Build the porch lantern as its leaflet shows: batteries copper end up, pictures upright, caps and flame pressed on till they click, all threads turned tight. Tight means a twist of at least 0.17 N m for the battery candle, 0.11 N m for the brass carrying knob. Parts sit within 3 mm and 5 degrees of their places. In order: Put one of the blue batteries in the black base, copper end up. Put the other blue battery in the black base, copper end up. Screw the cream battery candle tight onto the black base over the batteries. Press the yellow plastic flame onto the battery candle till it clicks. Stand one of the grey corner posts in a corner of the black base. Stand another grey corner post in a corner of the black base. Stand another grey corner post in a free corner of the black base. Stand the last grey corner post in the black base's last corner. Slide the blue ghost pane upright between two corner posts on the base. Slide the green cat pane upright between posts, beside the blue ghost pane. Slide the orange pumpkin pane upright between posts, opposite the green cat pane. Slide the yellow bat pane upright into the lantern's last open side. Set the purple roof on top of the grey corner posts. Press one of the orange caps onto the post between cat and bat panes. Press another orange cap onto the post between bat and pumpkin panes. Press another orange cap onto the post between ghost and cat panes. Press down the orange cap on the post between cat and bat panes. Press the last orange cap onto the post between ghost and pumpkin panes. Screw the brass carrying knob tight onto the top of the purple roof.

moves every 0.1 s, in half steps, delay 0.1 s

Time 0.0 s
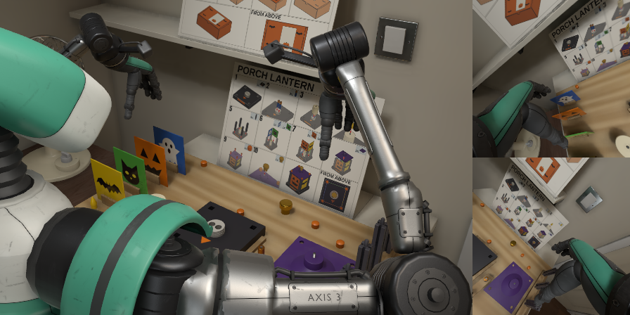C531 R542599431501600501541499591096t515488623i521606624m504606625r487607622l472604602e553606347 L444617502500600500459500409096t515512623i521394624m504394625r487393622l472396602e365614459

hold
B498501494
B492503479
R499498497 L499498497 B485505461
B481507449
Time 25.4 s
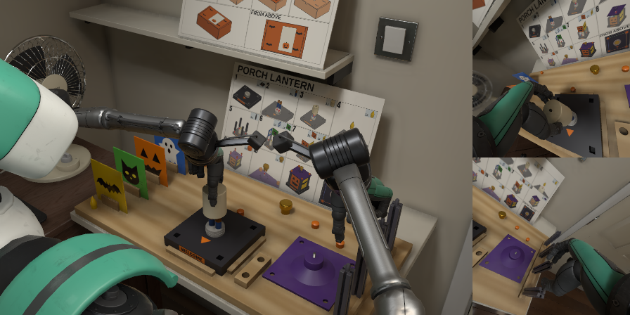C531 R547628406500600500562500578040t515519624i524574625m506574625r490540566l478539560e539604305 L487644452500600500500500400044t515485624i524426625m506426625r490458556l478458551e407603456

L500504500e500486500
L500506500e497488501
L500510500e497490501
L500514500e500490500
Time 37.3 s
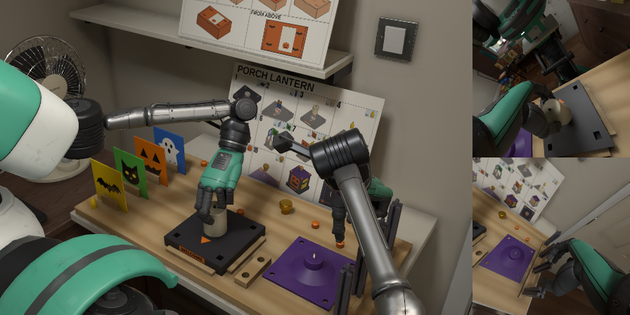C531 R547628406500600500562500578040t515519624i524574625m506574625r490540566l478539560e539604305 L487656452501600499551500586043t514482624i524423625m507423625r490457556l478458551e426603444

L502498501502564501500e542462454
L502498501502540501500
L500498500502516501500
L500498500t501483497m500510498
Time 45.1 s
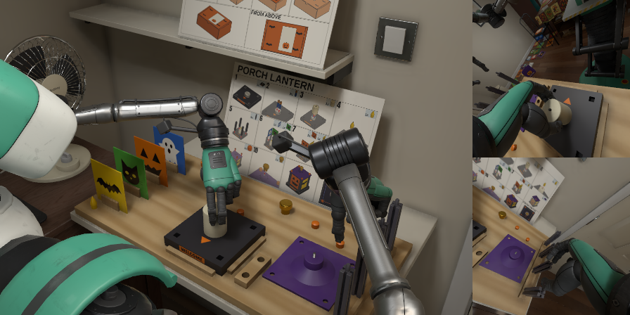C531 R546627406500600500562500578040t515519624i524574625m506574625r490540566l478539560e539604305 L487656452501600500479500598044t516482625i524424626m506423626r490457556l478458551e409605455

L503498499499594504500e596486430
L503498499501582504500
L503498497501576503500e563470440
L501500496502570501500t499485497i499510498e548462454
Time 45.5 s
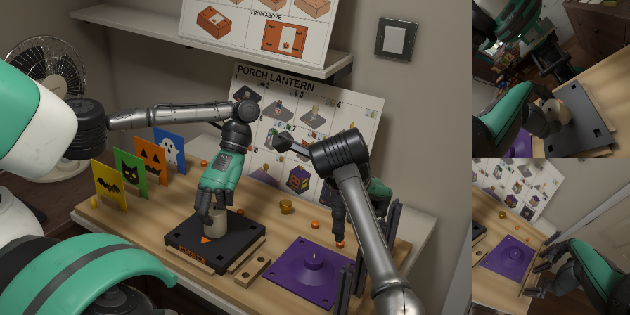C531 R546627406500600500562500579040t515519624i524574625m506574625r490540566l478539560e539604305 L487657452500600499555500583044t514482624i524423626m507422625r490457556l478458550e428602443

L503498499502556501500e530468463
L503498499499530502500
L503498499499510502500
Lt500484497m499510498
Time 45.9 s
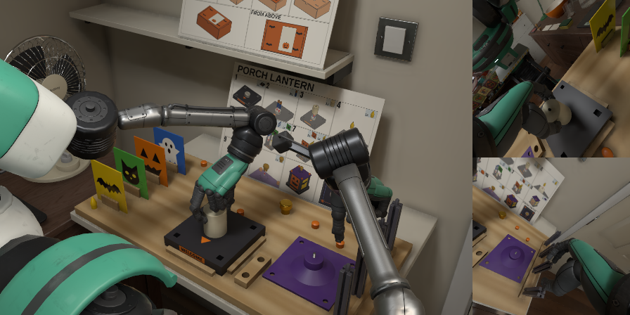C531 R546627406500600500562500579040t515519624i524574625m506574625r490540566l478539560e539604305 L488657452500600499583500556044t514482624i524424625m507423625r490457556l478458550e435597435

hold
Lt500490499i499506500m500506499
Lt500498500i500501500m500501500
Lt500501500i500499500m501499500
L501498498500498500500t500502500i500499500m500499500
L501498498500488500500t500502500i500499500m500499500
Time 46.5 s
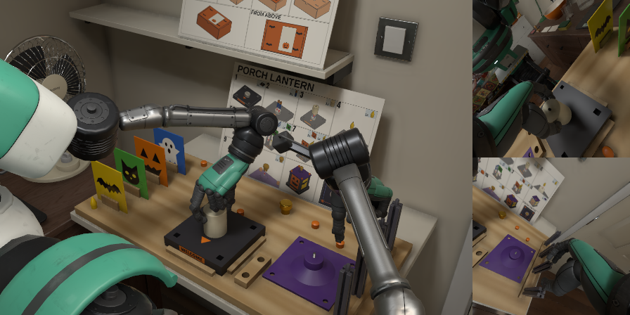C531 R547627406500600500562500578040t515519624i524574625m506574625r490540566l478539560e539604305 L488657452500600499584501555047t514483624i524422625m507421626r490457556l478458550e435597435

L501498498500464500500t500503500i500498500m500498500
L501500498500438500500t500505500i500495500m500495500r500502502l501501502e470518535
L497500501500412500500i499495500m499497500r500501504l500501503
L497500503500396500500t501503500i499498500r500502507l501502506
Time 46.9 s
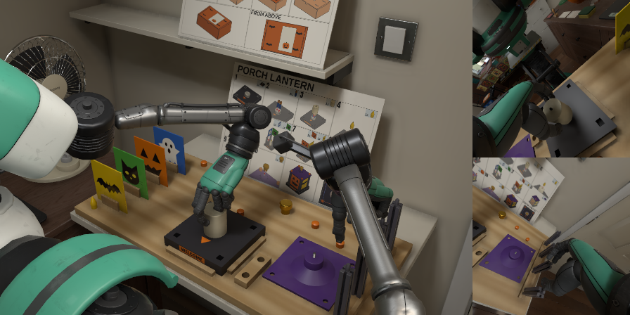C531 R547628405500600500562500578040t515519624i524574625m506574625r490540566l478539560e539604305 L488657451500600500562500579055t514487624i524418626m507417626r490458557l478459552e432598438

L497498503500390500500l500501504
L496498499500390500500r500500504l500500502
L496496499499390497500r500500502l500500502e382492561
L499498497499390497500r500500502
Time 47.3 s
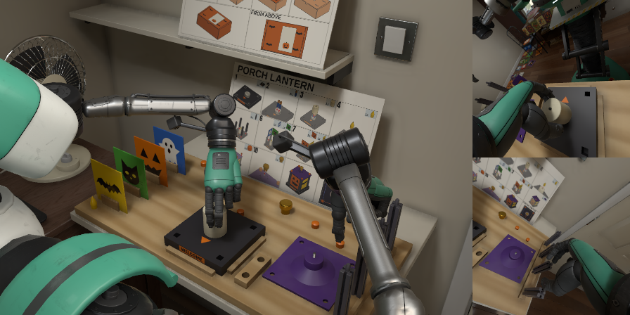C531 R547628406500600500562500579040t515519624i524574625m506574625r490540566l478539560e539604305 L488657452499600501487499599057t515489624i523417626m506416626r490459563l478460556e413599454

L499498497499390497500e391474533
L497500497499392497500r500500502l501500502
L496498499499400497500r500501501e428448509
L497500497499408497500r500501501
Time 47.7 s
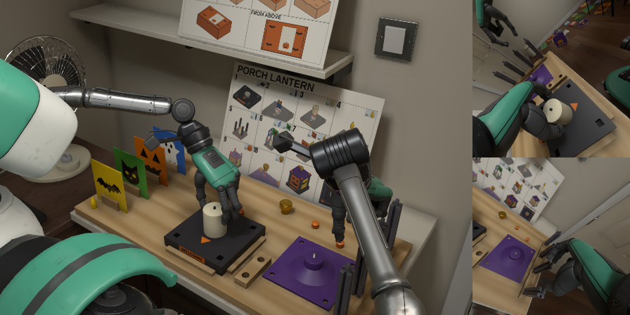C531 R546628406500600500562500579040t515519624i524574625m506574625r490540566l478539560e539604305 L487656452499600500420499560057t515489624i523417626m506417626r490459565l479460559e391594461

L499500497501420498500l500501501
L499500497501432498500
L499500497500440500500e517420474
L499500497500440500500e521430473
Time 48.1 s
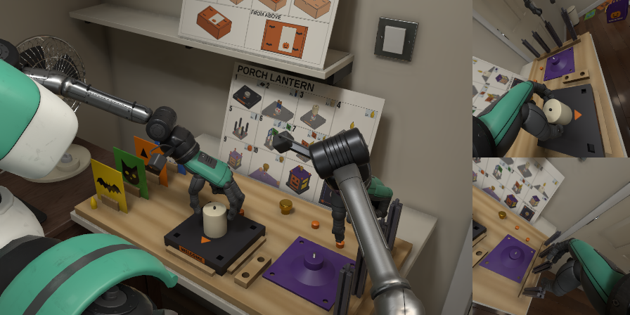C531 R547627406500600500562500578040t515519624i524574625m506574625r490540566l478539560e539604305 L487656452500600500401500514057t515489624i523417626m506417626r490460566l478461560e385580459

L498500499499438502500e517466485
L501500498499438502500e511502499
L502500501500436500500e510528509
L502500501501422498500e522534509
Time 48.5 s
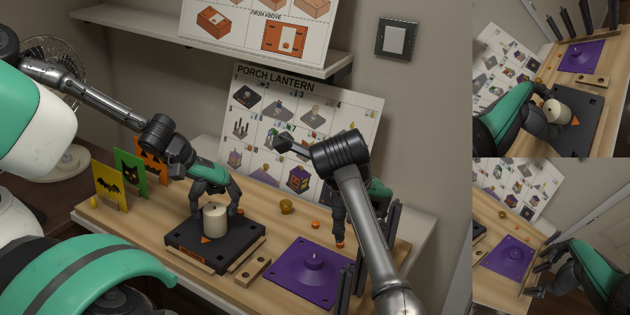C531 R547628406500600500562500578040t515519624i524574625m506574625r490540566l478539560e539604305 L487657451499600500406499465057t515489624i523417626m506417626r490460566l478461560e388572456

L502498501501404498500
L503498499502394501500
L503500499501390503500e591498472
L501500498501390503500
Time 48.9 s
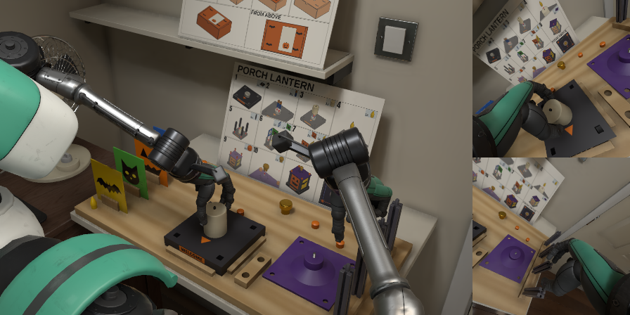C531 R546627406500600500562500578040t515519624i524574625m506574625r490540566l478539560e539604305 L487656452500600499443499418057t515489624i523417626m506417626r490460566l478461560e397576456

L500500500502390501500e591516464
L501502498499388502500
L501500498499388502500e580528458
L501500498499390502500
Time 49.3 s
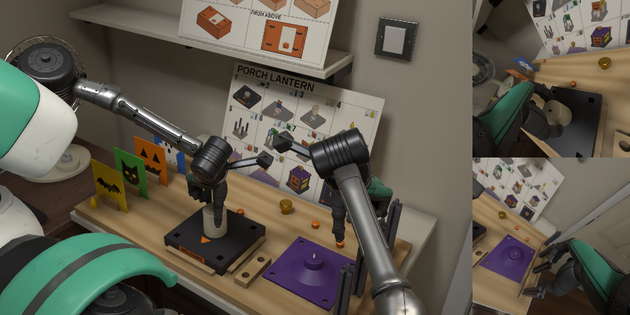C531 R547627406500600500562500578040t515519624i524574625m506574625r490540566l478539560e539604305 L488656452500600500530500405057t515489624i523417626m506417626r490460566l478461560e415579449

L501500498499392502500
L501500498497404501500e543564478
L499500497500422500500e530566486
L498502499500450500500
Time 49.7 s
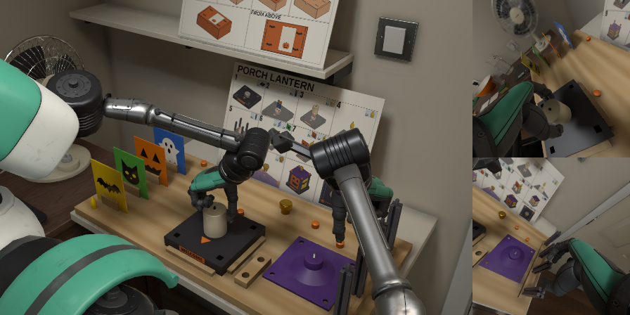C531 R547627406500600500562500578040t515519624i524574625m506574625r490540566l478539560e539604305 L488656451500600500586500450057t515489624i523417626m506417626r490460566l478461560e427589442

hold
L500500500500496500500
hold
Lt500498500i500501500m500501500
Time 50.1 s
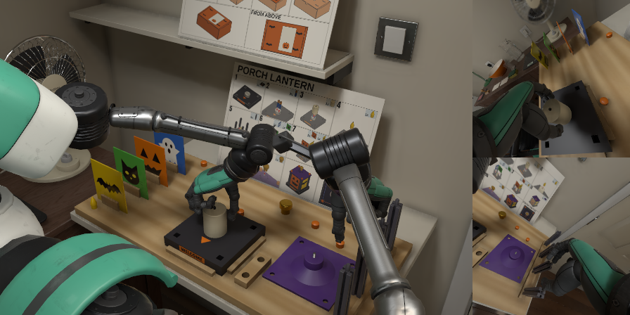C531 R547628406500600500562500579040t515519624i524574625m506574625r490540566l478539560e539604305 L488656451500600500593500464057t515489624i523417626m506417626r490460566l478461560e430594441

Lt500495500i500505500m500505500
Lt500495500m500505500
L498498499t500495500i500505500m500506500
Lt500496500i500505500m500506500
Lt500496500i500500499m500506500
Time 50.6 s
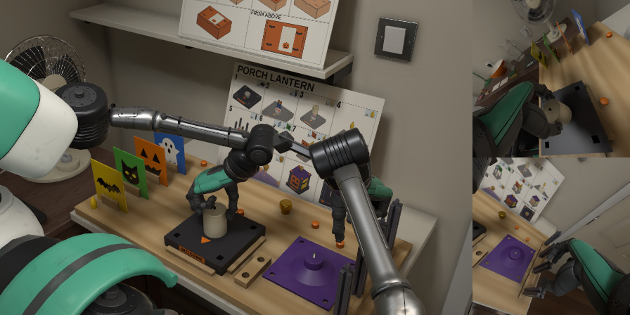C531 R547628406500600500562500578040t515519624i524574625m506574625r490540566l478539560e539604305 L488656452500600500593500464048t515485624i524421626m506421626r490460566l478461560e429594441

L501500498500502500500t500493499i500503499m500504498r500500499l501500499
L501500498500520500500t501482497i499509499m500508497r500500497l501500497
L500500500500546500500t502472493i499514498m500513495e482494517
L500498500500576500500i499515498m500514496r500500497l501500497
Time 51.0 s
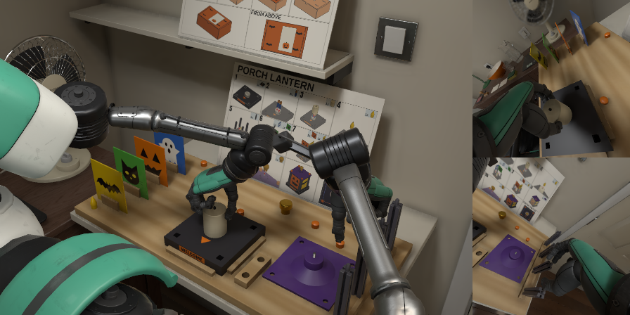C531 R547628406500600500562500578040t515519624i524574625m506574625r490540566l478539560e539604305 L488657451500600500591500458045t516483624i524422625m506423625r490460565l479461559e429594442

L498498499500600500500t501472493i499516497m500515496r500500497l501499497
L498498499500610500500e439462540
L498500499500612500500i498515497r500500497l500500498
L498500499499614502500r500499497l500500498e423468539
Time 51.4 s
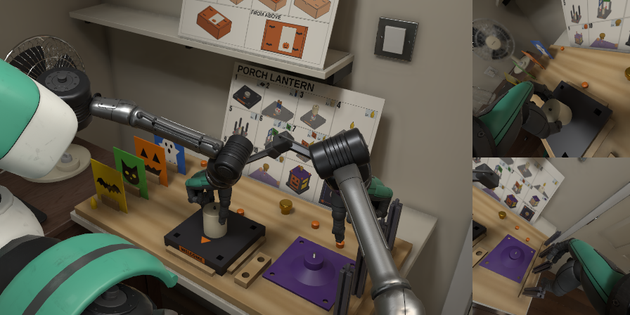C531 R547628406500600500562500579040t515519624i524574625m506574625r490540566l478539560e539604305 L488657451500600500554500416043t516482624i524424625m506424625r490460562l479461555e419589449

L498500499499614502500
L498500499500614500500e405482535
L498500499498614499500r500499498l500499498
L498500499498612499500e406504525
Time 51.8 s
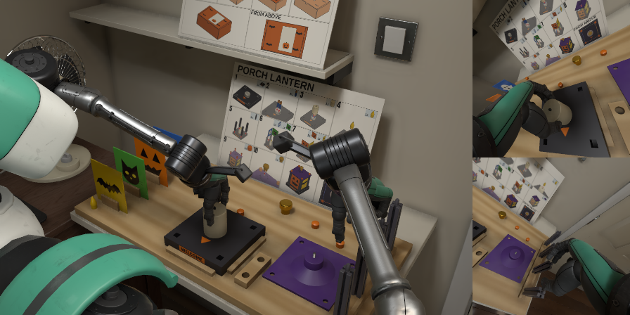C531 R547628406500600500562500579040t515519624i524574625m506574625r490540566l478539560e539604305 L487657451499600500464500407043t515482624i524424625m506424625r490459559l479460553e401584457

L498500499498610499500
L498500499498600499500t502472493r499499499l500499499e440510510
L498500499499586497500
L498500499499578497500
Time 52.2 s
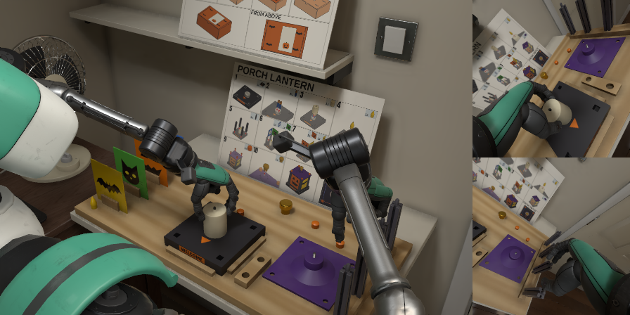C531 R547628406500600500562500578040t515519624i524574625m506574625r490540566l478539560e539604305 L487657451499600500408499461043t515482624i524424625m506424625r490459557l478459551e385585460

L499500502498574499500
L499498502497574501500
L500498500498574499500e506570506
L500500500500582500500e527596502
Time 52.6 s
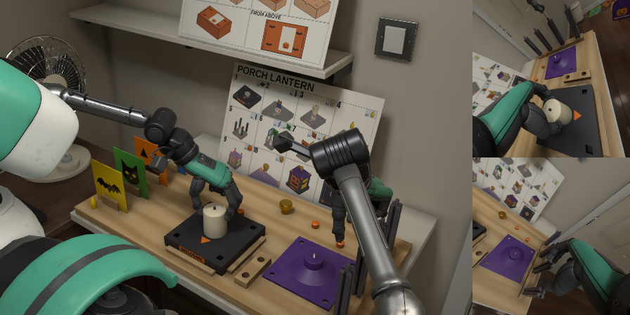C531 R547627406500600500562500578040t515519624i524574625m506574625r490540566l478539560e539604305 L487657451499600501401499516043t515482624i524424625m506424625r490458556l478459551e382591462

L499500502500598500500
L499500502498604499500
L500500500498598499500
L500498500500580500500
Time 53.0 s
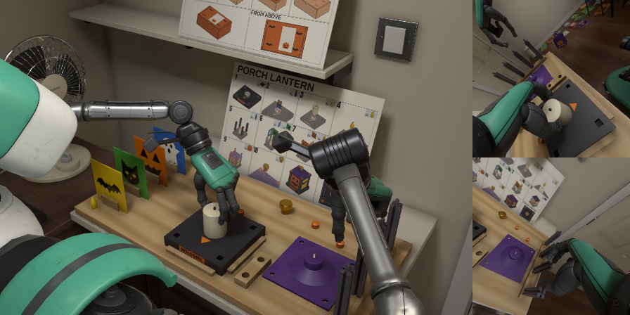C531 R547628406500600500562500578040t515519624i524574625m506574625r490540566l478539560e539604305 L487657452500600500433500574043t515482624i524424625m506424625r490458556l478459551e391606461

L500498500500558500500
L498498499500544500500
L498498499502538501500
L498498499502538501500t497471492r500499499e541486484
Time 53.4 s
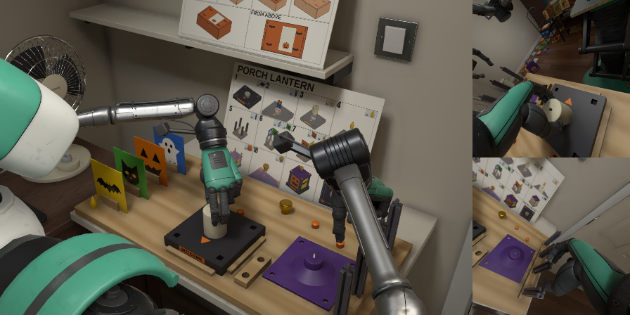C531 R547628406500600500562500578040t515519624i524574625m506574625r490540566l478539560e539604305 L488657452500600499470501595042t519482624i524424625m506425625r490458556l478459551e404608457

L498498499500540500500
L497498501500536500500
L497498501500526500500t493472492
L496498501499516502500
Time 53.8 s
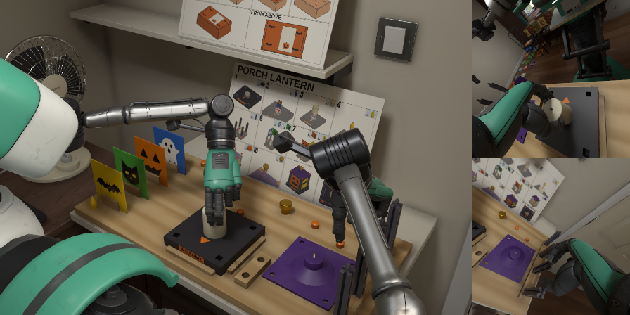C531 R547628406500600500562500578040t515519624i524574625m506574625r490540566l478539560e539604305 L488657452501600499497501600042t522482624i523423625m505425625r490457556l478459551e412606453

L496498501t488472492i500516497
L496498501502506501500
Lt486473492
hold
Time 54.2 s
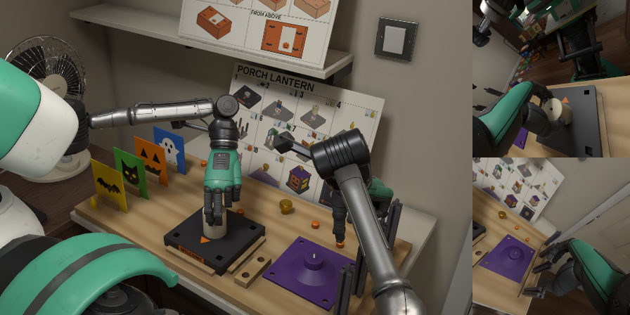C531 R547628406500600500562500578040t515519624i524574625m506574625r490540566l478539560e539604305 L488657452500600499505501600041t524481624i523423625m504426625r490457556l478459551e415606452

Lt494486497i500508499m501506498
L496498501500502500500t501500500i499500500m500501500
Lt500501500i500499500m500499500
Lt499502500i500499500m501498500
Lt499502500i500498500m501498500
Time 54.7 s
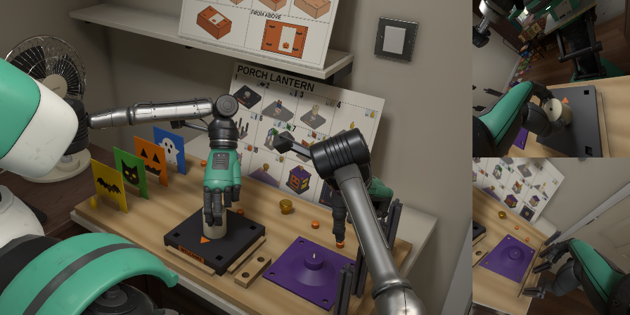C531 R547628406500600500562500578040t515519624i524574625m506574625r490540566l478539560e539604305 L488657452500600499505501600044t525483624i522422625m504425626r490457556l478459551e414606452

L500498500t499502500i500497500m500498500
L500484500t496506500i500494500m501494500r500501504l500500502
L500462500t494505500i501496500m501494499r500501503l500501503e497476503
L493440502500490500500t494504500i501499500m502496500r500502507l501502506
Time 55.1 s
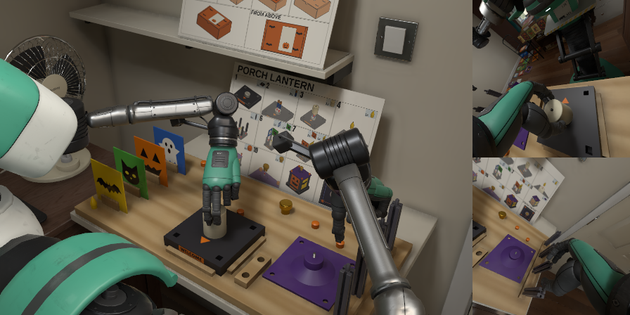C531 R547628406500600500562500579040t515519624i524574625m506574625r490540566l478539560e539604305 L487655452500600500506500600054t522487624i523417625m505419626r490458558l478459552e414605452

L481420507500472500500t495501500m501499500r500501504l500501504
L467426513500452500500l500500503
L455454515500436500500t498500500r500500502l500500502e396482538
L450480518500426500500e380490534
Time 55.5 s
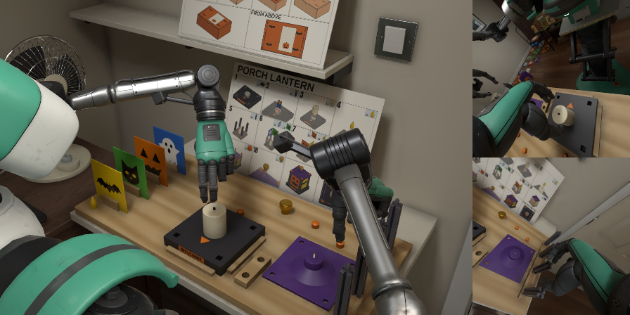C531 R547628406500600500562500579040t515519624i524574625m506574625r490540566l478539560e539604305 L483640454500600500481500598057t516489624i524417625m506417625r490459562l478460557e405599457

L450490520498422499500r500500502l501500502e373494523
L450494520498420499500r500500502e379496512
L450492518498422499500l501500501e382492501
L449494515500422500500l500501501e394486492
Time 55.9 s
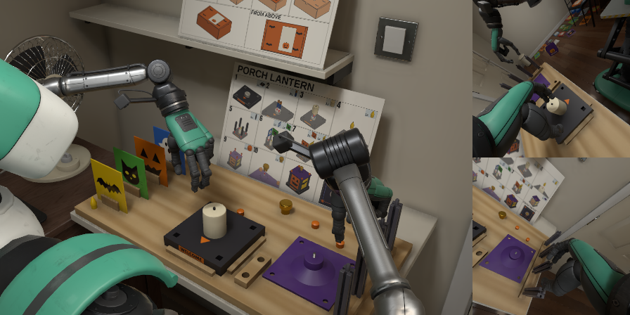C531 R547628406500600500562500579040t515519624i524574625m506574625r490540566l478539560e539604305 L472638458500600501431500572057t515489624i524417625m506417625r490459565l479460559e380597462

L448494517500422500500
L450492518500422500500
L450496518498422499500
L450494518498422499500
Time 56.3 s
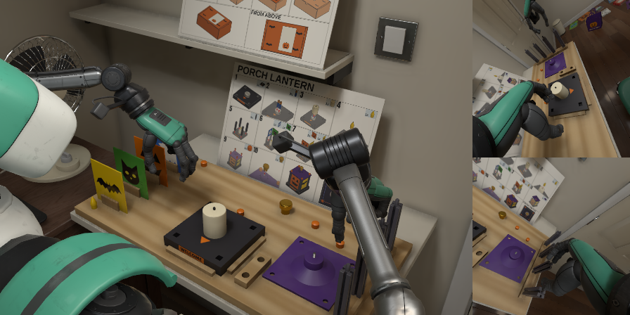C531 R546628406500600500562500579040t515519624i524574625m506574625r490540566l478539560e539604305 L461637461500600501403499523057t515489624i524417625m506417625r490460566l478461560e358595459

L450494518500422500500
L450494518500420500500
L450494518500420500500
L452494518499422502500e475490486
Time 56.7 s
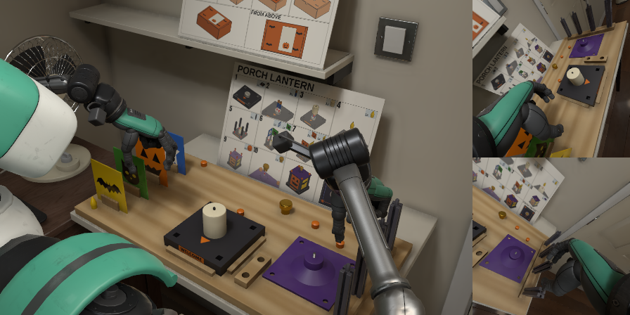C531 R547628406500600500562500579040t515519624i524574625m506574625r490540566l478539560e539604305 L451636465500600500406500465057t515489624i524417625m506417625r490460566l478461560e344594454

L452494520499422502500
L452492520499420502500
L450492520499420502500
L450494520499422502500
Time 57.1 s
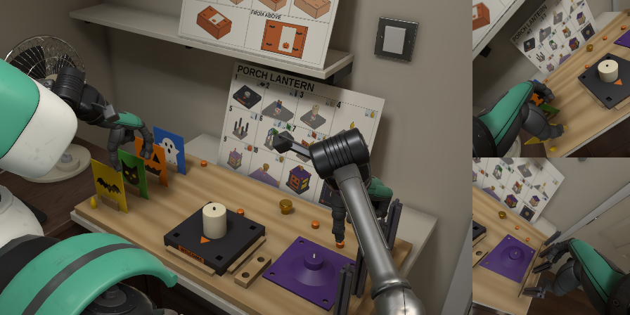C531 R547628406500600500562500578040t515519624i524574625m506574625r490540566l478539560e539604305 L442635469500600500435500424057t515489624i524417625m506417625r490460566l478461560e340593451

L450494518499422502500
L450494518499420502500e523484514
L450494518501420504500e527482513
L452496520499422504500e527488515
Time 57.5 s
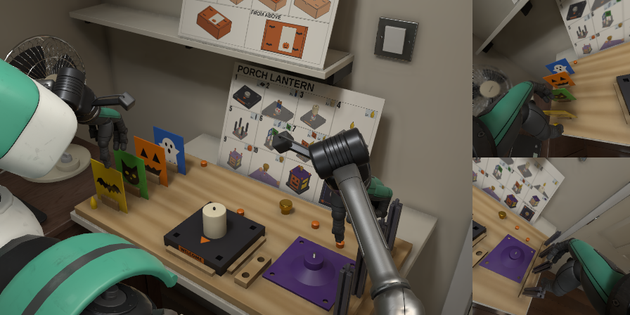C531 R546628406500600500562500578040t515519624i524574625m506574625r490540566l478539560e539604305 L430633473501600500494500400057t515489624i524417625m506417625r490460566l478461560e341591452

L452498520499422502500e527492513
L450504518499420502500
L450512518499420504500e524490512
Re500496500 L453536517497426503500e519484506
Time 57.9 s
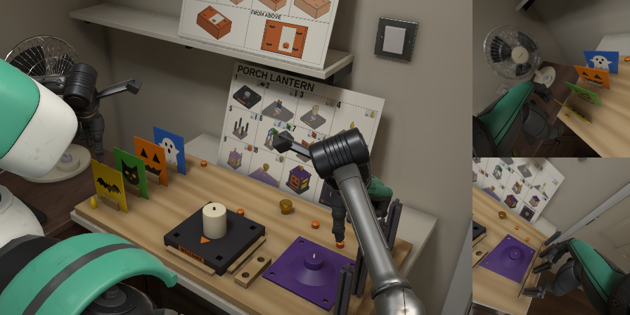C531 R546627406500600500562500579040t515519624i524574625m506574625r490540566l478539560e539604305 L419633478501600501550500413057t515489624i524417625m506417625r490460566l478461560e346590454

L460564515497434501500e515490507
Re501506498 L472588510499452502500e514504509
L486598506499478502500e512514508
L496596501e512520508
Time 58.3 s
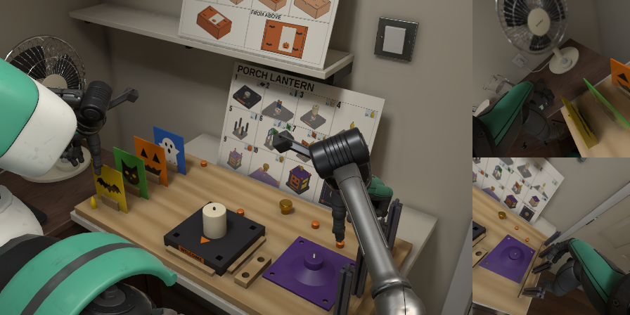C531 R547627406500600500562500578040t515519624i524574625m506574625r490540566l478539560e539603304 L412645480500600500579500439057t515489624i524417625m506417625r490460566l478461560e349588455

L500574500e508522507
L500546500500500500500e509514505
L499522497
hold
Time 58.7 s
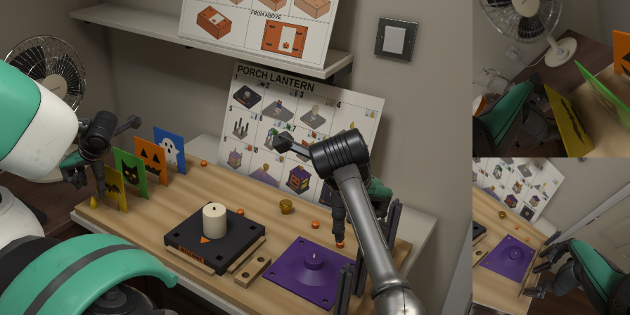C531 R547627406500600500562500579040t515519624i524574625m506574625r490540566l478539560e539604305 L411662480499600499581500441057t515489624i524417625m506417625r490460566l478461560e351593457

hold
hold
L500506500t500494500i500506500m500506500
L500512500t500488500i500511500m500511500
L498516499t500488500i500512500m500512500
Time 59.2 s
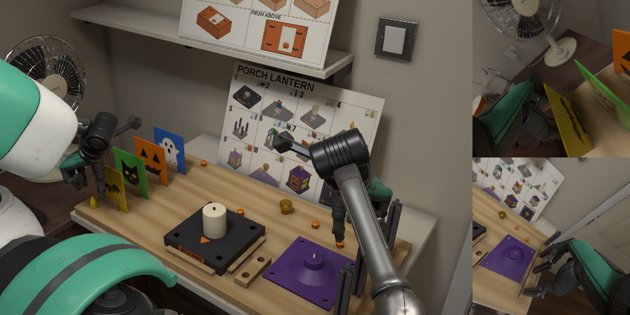C531 R547628406500600500562500579040t515519624i524574625m506574625r490540566l478539560e539604305 L411663480499600500581500441055t515488624i524418625m506418626r490460566l478461560e351593457

L498514499t500489500i500512500m500512500
L500514500t500491500i500512500m500512500
L500514500t499491500i500512500m500513500
L500514500t499490500i500506500m500506500
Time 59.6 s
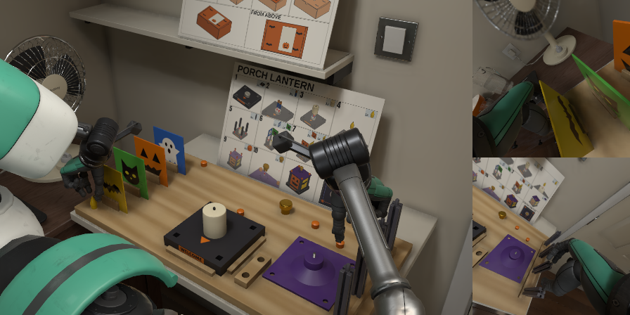C531 R547627406500600500562500578040t515519624i524574625m506574625r490540566l478539560e539604305 L411666480499600499581500441025t516474624i524434626m506434626r490460566l478461560e352594457

L500512500t500496500i500505500m500505500
L500512500t500496500
L500512500t500498499i500503499m500503499
L498512499t501493498i499504499m500504498r500500498l501499498
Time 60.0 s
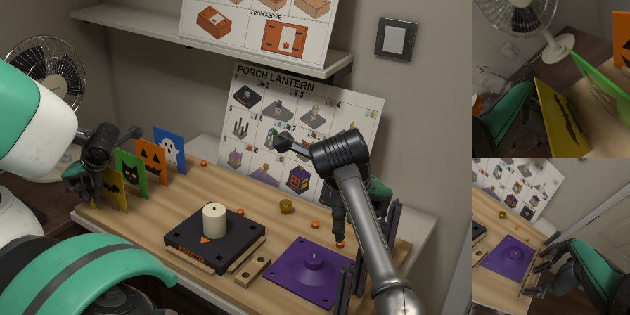C531 R547628406500600500562500578040t515519624i524574625m506574625r490540566l478539560e539604305 L411669480499600499581500441009t515466625i524442626m506442626r490460566l478461560e352595457

L498512499t500498500i500499500m501500500r500500501l501500500
Lt500501500i500499500r500500501
L500508500t500496499i500502499m500502499r501500500l500500499
Lt501493498i499504499m499504498r500500497l500500497
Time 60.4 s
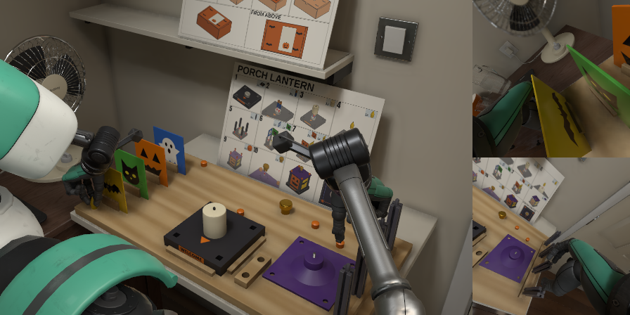C531 R547627405500600500562500578040t515519624i524574625m506574625r490540566l478539560e539604305 L411671480499600500581500441007t515465624i524443625m507443625r490460566l479461560e353595458

Lt501492498
Lr500500497l501500497
Lr500500497
Ll501499498
